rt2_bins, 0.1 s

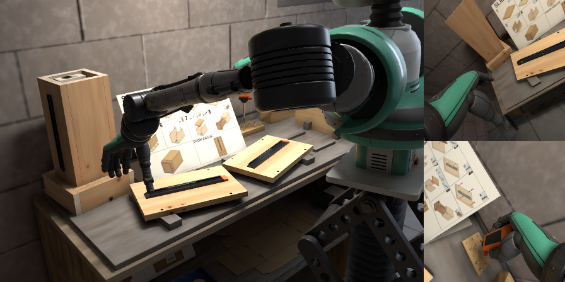R 585 -361 1040, 6 -4 -100, 96 27 4, 36, tips 4 18 123, 22 67 125, 5 71 126, -12 75 122, -28 82 110. L 395 398 1040, -1 -1 -100, -97 26 1, 96, tips 15 12 123, 21 -106 124, 4 -106 125, -13 -107 122, -28 -104 102. Base. Camera -207 944 1454, 54 -75 -38, -82 -58 -3

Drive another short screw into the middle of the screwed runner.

0 128 128 129 128 128 128 199 128 128 128 128 128 128 128 128 128 128 128 128 128 128 128 128 128 128 128 128 128 0 128 128 128 128 128 128 128 128 128 128 128 128 128 128 128 128 128 128
